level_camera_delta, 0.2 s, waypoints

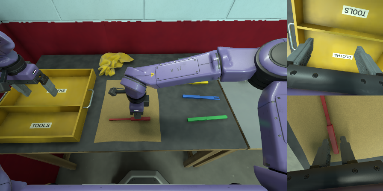R -25 514 274, 0 100 0, 0 0 100, 26. L -397 410 309, 0 100 0, -100 0 0, 94. Base. Head 0 54. Camera 568, 0 81 58, 100 0 0

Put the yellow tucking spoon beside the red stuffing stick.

R533497522500500500503 L500500500 B500500500 E499499
